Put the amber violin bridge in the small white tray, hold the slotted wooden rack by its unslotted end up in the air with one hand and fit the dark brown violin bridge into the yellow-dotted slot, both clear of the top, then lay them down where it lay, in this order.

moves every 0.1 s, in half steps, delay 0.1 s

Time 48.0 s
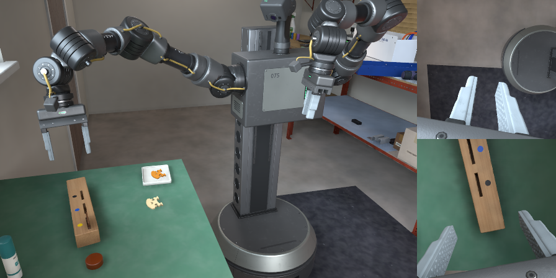C524 R415596438512597479410502456078e456525508 L580579476488599499494501600025e650508518

hold
hold
R515506502
hold
hold
hold
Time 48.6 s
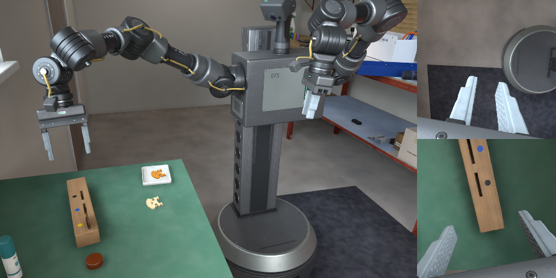C524 R415596438512597479410502456078e456524508 L580579476488599499494501600025e650508518

hold
hold
hold
hold
hold
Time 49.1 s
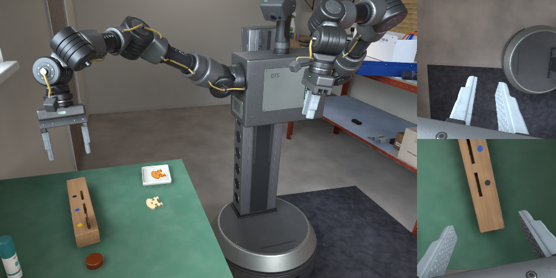C524 R415596438512597479410502456078e456524508 L580579476488599499494501600025e650508518

hold
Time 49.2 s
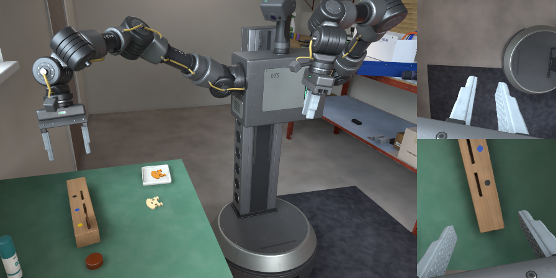C524 R415596438512597479410502456078e456524508 L580579476488599499494501600025e650508518

hold
hold
hold
hold
hold
hold
hold
hold
hold
hold
hold
hold
hold
hold
hold
hold
hold
hold
hold
hold
hold
hold
hold
hold
hold
hold
hold
hold
hold
hold
hold
hold
hold
hold
hold
hold
hold
hold
hold
hold
hold
hold
hold
hold
hold
hold
hold
hold
hold
hold
hold
hold
hold
hold
hold
hold
hold
hold
hold
hold
hold
hold
hold
hold
hold
hold
R518506504
hold
hold
R517506502497502497500
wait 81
done
